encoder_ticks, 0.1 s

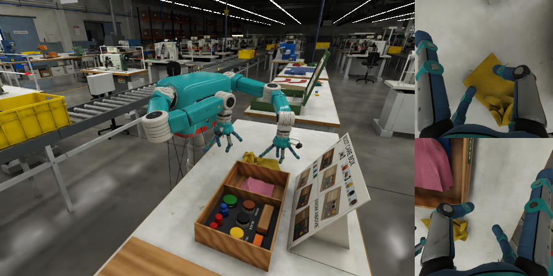R joints 70 60 -53 125 93 -100 -81, 369 -215 167, 0 0 -100, -93 35 0, 46, tips 0 -29 123, 93 0 112, 0 30 123, -96 0 108. L joints 87 17 -81 58 -89 81 2, 537 33 58, 0 0 -100, 58 -82 0, 43, tips 0 28 123, 92 0 112, 0 -28 123, -93 0 112. Torso joints 433. Base. Camera 859 -901 616, -58 69 -43, 76 64 -1
2844,2736,1444,3468,3103,916,1123,46,0,-29,123,93,0,112,0,30,123,-96,0,108,3036,2246,1123,2707,1030,2965,2075,43,0,28,123,92,0,112,0,-28,123,-93,0,112,433,0,0,2048

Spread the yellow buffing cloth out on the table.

2844,2736,1444,3468,3103,916,1122,46,0,-30,123,96,0,108,0,30,123,-96,0,108,3032,2240,1121,2699,1027,2960,2072,43,0,28,123,95,0,109,0,-28,123,-97,0,108,433,0,0,2048
